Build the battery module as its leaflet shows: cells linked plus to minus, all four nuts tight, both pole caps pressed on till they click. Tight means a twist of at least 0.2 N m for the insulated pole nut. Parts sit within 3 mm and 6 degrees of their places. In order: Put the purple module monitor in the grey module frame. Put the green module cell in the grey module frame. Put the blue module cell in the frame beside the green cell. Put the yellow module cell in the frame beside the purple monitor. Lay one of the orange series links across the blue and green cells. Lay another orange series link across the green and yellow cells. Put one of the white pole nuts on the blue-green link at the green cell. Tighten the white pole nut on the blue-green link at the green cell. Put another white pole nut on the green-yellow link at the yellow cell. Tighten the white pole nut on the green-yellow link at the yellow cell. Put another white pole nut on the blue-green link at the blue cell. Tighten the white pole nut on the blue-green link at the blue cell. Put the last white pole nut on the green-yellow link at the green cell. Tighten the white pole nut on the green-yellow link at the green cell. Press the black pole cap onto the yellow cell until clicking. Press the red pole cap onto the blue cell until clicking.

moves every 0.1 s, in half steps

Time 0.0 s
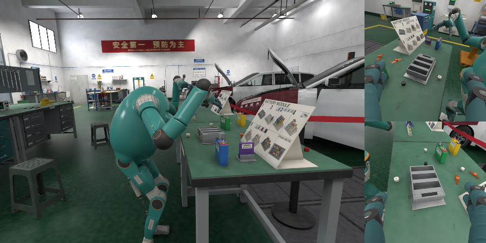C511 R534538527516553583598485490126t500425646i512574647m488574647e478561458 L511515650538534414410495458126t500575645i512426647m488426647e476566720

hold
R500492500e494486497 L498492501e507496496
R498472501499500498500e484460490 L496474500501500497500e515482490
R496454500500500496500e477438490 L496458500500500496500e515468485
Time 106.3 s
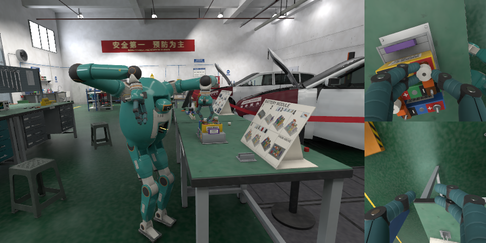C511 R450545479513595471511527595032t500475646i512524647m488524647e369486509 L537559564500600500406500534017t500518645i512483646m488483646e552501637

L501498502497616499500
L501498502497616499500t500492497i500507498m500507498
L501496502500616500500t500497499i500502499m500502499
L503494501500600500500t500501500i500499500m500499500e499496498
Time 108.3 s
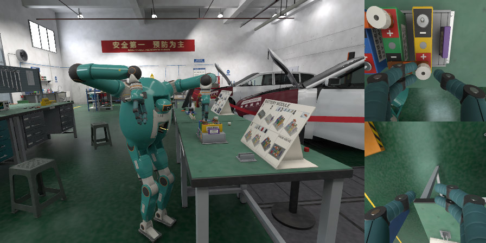C511 R450545479513595471511527595032t500475646i512524647m488524647e369486509 L538558563500600499514499401028t500523645i512478647m488478646e551496637

L501500502503382501500e497482499
L501500502502384499500
L501500502502384499500
L501498502502384499500
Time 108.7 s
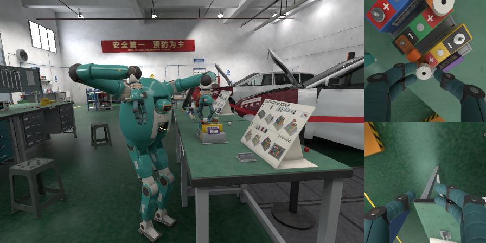C511 R450545479513595471511527595032t500475646i512524647m488524647e369486509 L538558563500600500585500448028t500523645i512478647m488478646e550493637

L501500502503382501500
L501502502501382502500
L499502503500384500500
L499502503502384499500t500497500i500504500m500503500
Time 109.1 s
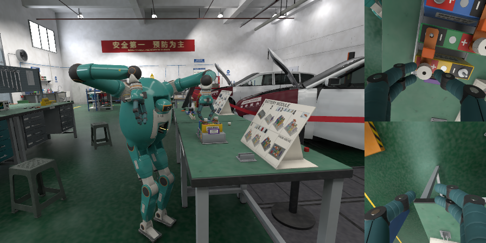C511 R450545479513595471511527595032t500475646i512524647m488524647e369486509 L538558564500600499594500534028t500523645i512478647m488478646e550490637

L499500503503384501500t500496500i500505500m500504500
L498500501503400501500t500496500
L500500500500480500500t500499500i500501500m500501500
L502500499497570499500t500495498i500504498m500503499
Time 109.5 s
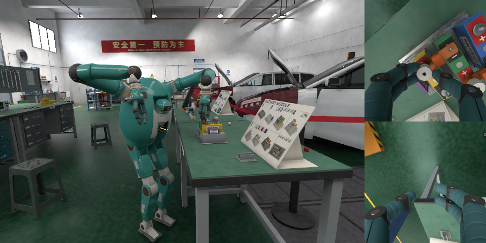C511 R450545479513595471511527595032t500475646i512524647m488524647e369486509 L538558564500600500561500579021t500520645i512482647m488481646e549488637

L502500499498610501500t500489496i500508497m500508498e503510501
L501500497500616500500t500488496i500510497
L501498497497616499500t500488496i500510497m500509497
L501500497497616499500t500487495i500511496m500509496
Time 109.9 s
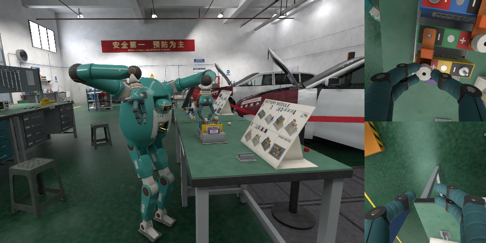C511 R450545479513595471511527595032t500475646i512524647m488524647e369486509 L538558564500600500600500506017t500518645i512483646m488483646e550491637

L501500497498616501500t500486495i500512496m500510496
L498498496498618501500t500488496i500511497m500509497
L498498496497618499500t500489496
L498500496497618499500i500510497
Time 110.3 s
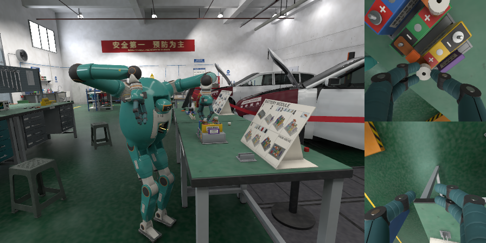C511 R450545479513595471511527595032t500475646i512524647m488524647e369486509 L538558563500600500567500426017t500517645i512483646m488483646e551495637

L497500499497616499500t500491497i500509497m500508498e501506497
L497500499498616501500t500492497i500508497m500507498
L497500499498616501500
L497500499497616499500t500493497i500507498m500506498
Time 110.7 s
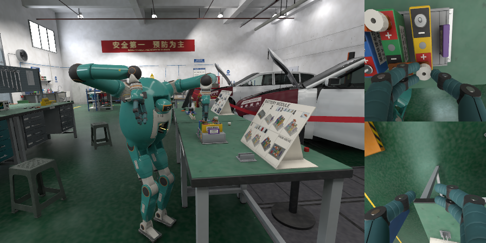C511 R450545479513595471511527595032t500475646i512524647m488524647e369486509 L538558563499600500486500401017t500517645i512483646m488483646e551497636

L497500499497618499500t500494498m500505498
L498500501498618501500i500506498
L498500501498616501500
L498500501497616499500e501502502
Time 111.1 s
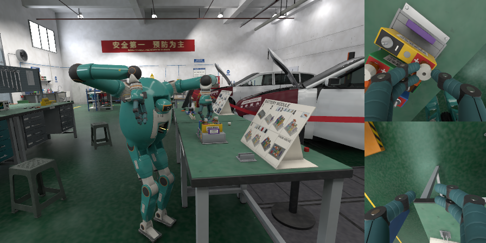C511 R450545479513595471511527595032t500475646i512524647m488524647e369486509 L537558563499600500415499448018t500518645i512483646m488483646e552500637

L498500501497618499500
L499498503500618500500
L499500503500616500500
L501500502498616501500
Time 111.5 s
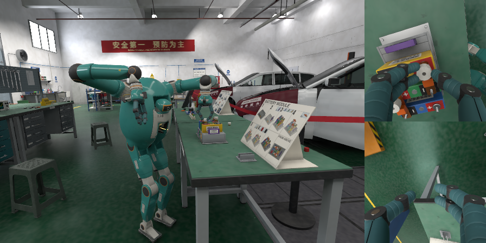C511 R450545479513595471511527595032t500475646i512524647m488524647e369486509 L537558564500600500406500534018t500518645i512483646m488483646e552501637

L501498502498616501500
L501498502497618499500t500495498i500504499m500504499
L503500501497618499500t500498500i500502500m500501500
L503500501500608500500t500501500i500499500m500499500
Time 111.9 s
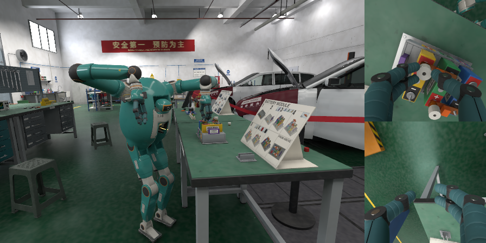C511 R450545479513595471511527595032t500475646i512524647m488524647e369486509 L537558564500600499467501594019t500518645i512483647m488483646e553503637

L503500501500568500500t500502500i500498500m500498500
Lt500503500i500497500m500496500
L500500500m500497500
L500500500500500500500m500499500
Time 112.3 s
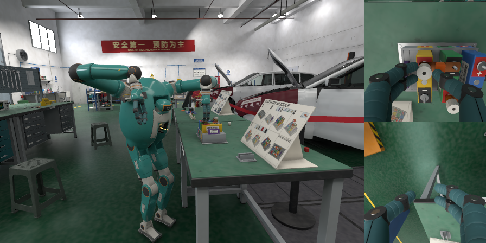C511 R450545479513595471511527595032t500475646i512524647m488524647e369486509 L538558564500600500496500600025t500521646i512480647m488479646e553504637

Lt500501500i500498500m500499500
L500500500500492500500t500501500e500492500
L498498501500450500500
L498498501502406499500t500501500
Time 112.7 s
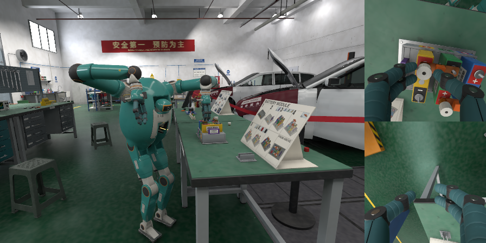C511 R450545479513595471511527595032t500475646i512524647m488524647e369486509 L538558564500600500471500596027t500522646i512478647m488479646e553503637

L497498499503388501500
L496500497501384502500
L498500496502382499500
L499500498502384499500
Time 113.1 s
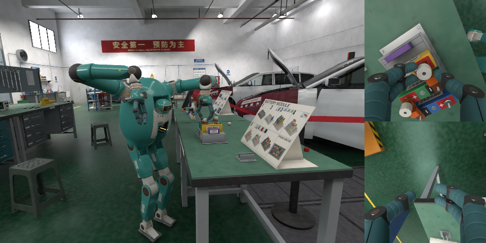C511 R450545479513595471511527595032t500475646i512524647m488524647e369486509 L537558564500600500408500538027t500523646i512478647m488479646e552501637

L499500498502384499500
L501500497500384500500
L501500497500384500500e497486499
L502500499503382501500
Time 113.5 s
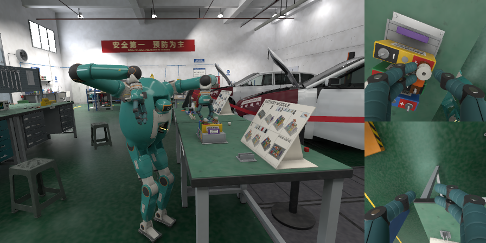C511 R450545479513595471511527595032t500475646i512524647m488524647e369486509 L537558563500600500412500453027t500523646i512478647m488479646e552499637

L502500499503382501500
L502500499502384499500
L502500499502384499500
L502500499500384500500
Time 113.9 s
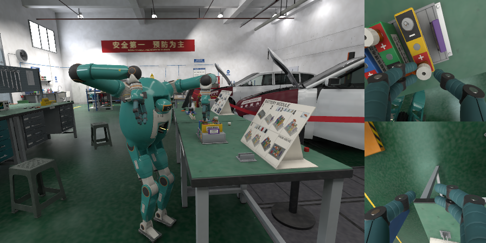C511 R450545479513595471511527595032t500475646i512524647m488524647e369486509 L538558563500600500481500402027t500523646i512478647m488479646e551497636

L502500499500382500500
L501500502503384501500
L501500502503384501500e496482500
L503500501502384499500
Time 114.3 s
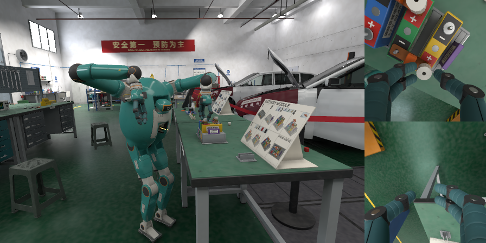C511 R450545479513595471511527595032t500475646i512524647m488524647e369486509 L538558563500600500564500423027t500523646i512478647m488479646e551495637

L501500502502382499500
L501502502503384501500
L501498502500384500500
L501500502502382499500
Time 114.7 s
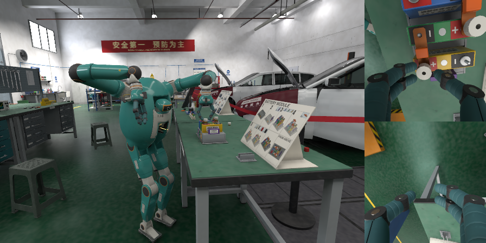C511 R450545479513595471511527595032t500475646i512524647m488524647e369486509 L538558564500600500600500501027t500523646i512478647m488479646e550491637

L499502503503384501500
L499502503503382501500t500495500i500505500m500503501
L499500503502384499500m500504501
L498500501502400499500m500505500
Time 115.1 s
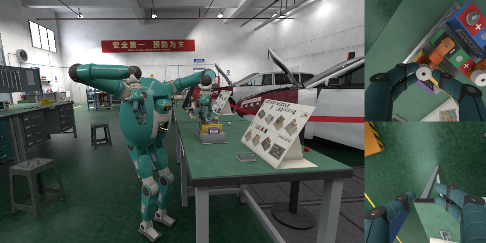C511 R450545479513595471511527595032t500475646i512524647m488524647e369486509 L538558564500600500564500577021t500519646i512482647m488481647e549488637

L500500500500482500500t500495498i500504498m500504498
L502500499498570501500t500492497i500506498m500505498
L502500499498608501500t500494497i500504498m500503498
L501498497498616501500t500493498i500506499m500505499e502510499
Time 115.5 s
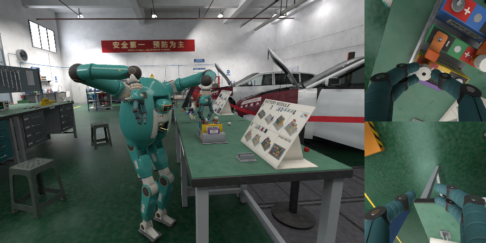C511 R450545479513595471511527595032t500475646i512524647m488524647e369486509 L538558564499600500592501538018t500518645i512482646m488482646e550490637

L501498497497616499500t500492497i500507498m500506498
L500498496497616499500t500491497i500508498m500507498
L498500496498618501500
L498500496498618501500t500492497m500506498
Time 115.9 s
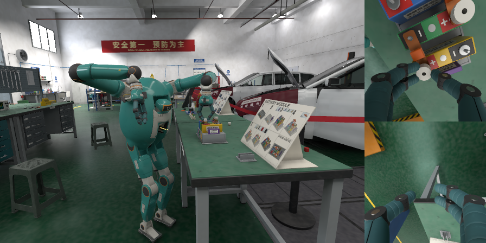C511 R450545479513595471511527595032t500475646i512524647m488524647e369486509 L538558563499600500588501453018t500517645i512483647m488483646e550493637

L498498496497616499500t500493498i500506498m500505499
L499498498497616499500
L497498499497618499500t500494498m500504499
L497500499498616501500t500495498i500505498e501504497
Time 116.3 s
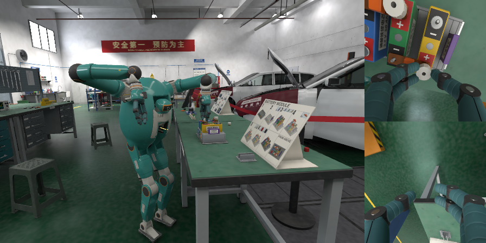C511 R450545479513595471511527595032t500475646i512524647m488524647e369486509 L538558563500600500519500402018t500518645i512483647m488482647e551496637

L497500499498618501500i500504499m500503499
L497498499497618499500t500496499
L498498501497616499500
L498500501498616501500m500503499
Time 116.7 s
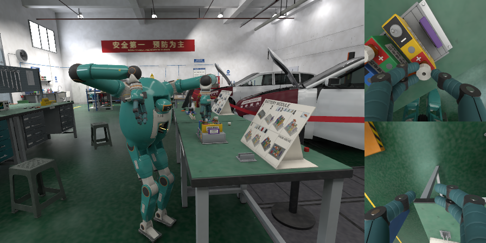C511 R450545479513595471511527595032t500475646i512524647m488524647e369486509 L537558563500600500436500423019t500518646i512482647m488482647e551498637

L498500501498616501500i500504499
L498500501497616499500t500497499i500503499m500502499
L499500503497618499500
L499500503499616498500t500498499m500501499e501502502
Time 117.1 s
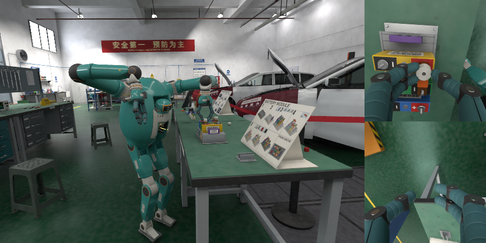C511 R450545479513595471511527595032t500475646i512524647m488524647e369486509 L537559564500600500400500501019t500518646i512482647m488482647e552501637

L501498502500616500500
L501498502498616501500t500497499
L501500502498618501500t500495498i500504498m500503499
L504500503497618499500t500496499i500503499
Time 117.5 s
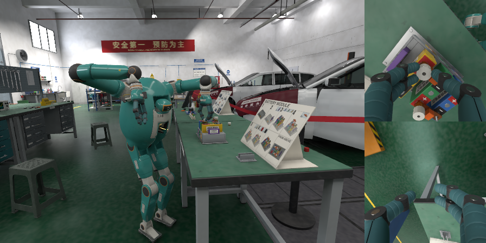C511 R450545479513595471511527595032t500475646i512524647m488524647e369486509 L537559564500600500438500578019t500518646i512483646m488482646e552502637

L503500501497616499500t500499500i500501500m500501500
L503498501500600500500t500501500i500499500m500499500
L500498500502518499500t500502500i500497500m500497500
L500498500502430499500t500504500i500496500m500496500e498488501
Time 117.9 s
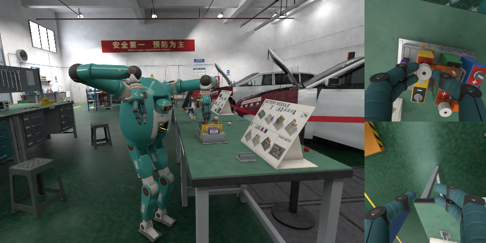C511 R450545479513595471511527595032t500475646i512524647m488524647e369486509 L537558564500600500470500595022t500520646i512481647m488480646e552503637

L497500499500392500500m500496500
L497500499501384502500t500503500m500499500
L499500498501384502500
L499500498502384499500
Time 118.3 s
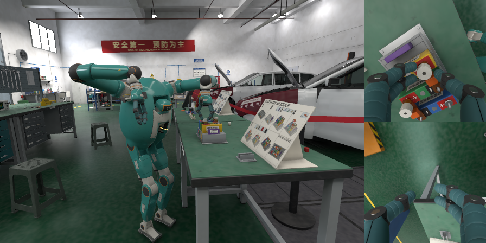C511 R450545479513595471511527595032t500475646i512524647m488524647e369486509 L537558564500600500408500539028t500523646i512478647m488478646e552501637

L499500498502382499500
L498500496503382501500
L501500497503382501500m500500501e496486497
L501500497502384499500
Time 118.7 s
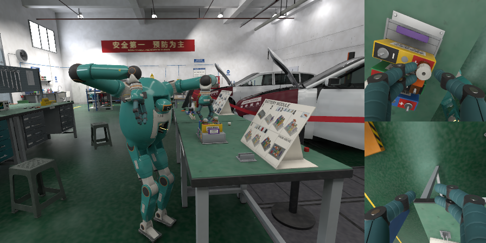C511 R450545479513595471511527595032t500475646i512524647m488524647e369486509 L537558563500600500412500452028t500524646i512478647m488478647e551499636

L502498499500384500500
L502500499500384500500
L502500499502384499500
L502500499503382501500
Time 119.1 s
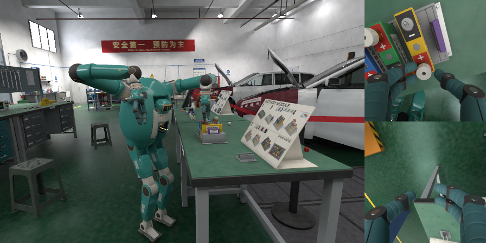C511 R450545479513595471511527595032t500475646i512524647m488524647e369486509 L538558563500600500481500402028t500524646i512478647m488478647e551497636

L502500499503382501500
L503500501502384499500
L501500502502384499500
L501500502502384499500e496482502
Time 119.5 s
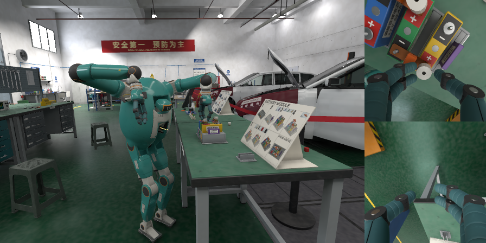C511 R450545479513595471511527595032t500475646i512524647m488524647e369486509 L538558563500600500564500423028t500524646i512478647m488478647e551495637

L501500502502384499500
L501500502501382502500
L501502502501382502500
L501502502502384499500t500495500i500505500m500506500
